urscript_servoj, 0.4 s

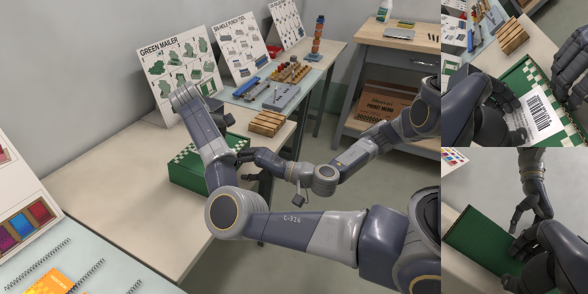R joints 61 43 -124 112 -56 -62 94, 499 -80 838, 78 9 -62, 61 7 79, 28, tips 14 25 124, 21 68 125, 4 68 125, -12 69 121, -28 71 110. L joints -5 74 -43 42 72 -82 -54, 593 -87 886, 4 0 -100, -3 100 0, 30, tips 13 -24 124, 21 -69 125, 4 -69 125, -13 -70 122, -27 -72 109. Torso joints 474. Base. Camera 211 514 1402, 42 -69 -59, -86 -52 0
servoj([1.0641, 0.7567, -2.1639, 1.9626, -0.9827, -1.0869, 1.6426]) # right
rq_move(182) # right
set_thumb([0.014, 0.025, 0.124]) # right
set_index([0.021, 0.068, 0.125]) # right
set_middle([0.004, 0.068, 0.125]) # right
set_ring([-0.012, 0.069, 0.121]) # right
set_little([-0.028, 0.071, 0.110]) # right
servoj([-0.0950, 1.2963, -0.7465, 0.7330, 1.2480, -1.4240, -0.9371]) # left
rq_move(176) # left
set_thumb([0.013, -0.024, 0.124]) # left
set_index([0.021, -0.069, 0.125]) # left
set_middle([0.004, -0.069, 0.125]) # left
set_ring([-0.013, -0.070, 0.122]) # left
set_little([-0.027, -0.072, 0.109]) # left
set_torso([0.474])
set_base([0.000, 0.000, 0.0000])

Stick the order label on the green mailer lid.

servoj([1.0639, 0.7570, -2.1626, 1.9636, -0.9812, -1.0869, 1.6408]) # right
rq_move(183) # right
set_thumb([0.014, 0.026, 0.124]) # right
set_middle([0.004, 0.068, 0.126]) # right
servoj([-0.0821, 1.2682, -0.7517, 0.7822, 1.2399, -1.4269, -0.9117]) # left
set_thumb([0.017, -0.025, 0.125]) # left
set_index([0.021, -0.070, 0.125]) # left
set_middle([0.004, -0.069, 0.126]) # left
set_base([0.000, 0.000, 0.0001])
